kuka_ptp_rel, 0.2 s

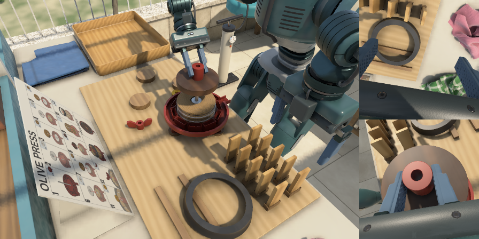R joints 97 47 -102 123 -83 34 -8, 396 -9 240, 13 74 -66, 98 -18 0, 35. L joints -20 127 20 108 122 -77 27, 403 356 305, 0 0 -100, 0 100 0, 110. Torso joints 422. Base. Camera 768 524 694, -35 -61 -71, -86 51 -1

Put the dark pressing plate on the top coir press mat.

R: PTP_REL {A1 -0.37, A2 0.01, A3 -0.24, A4 0.07, A5 -0.63, A6 -0.31, A7 0.15}
R: GRIP(0.0)
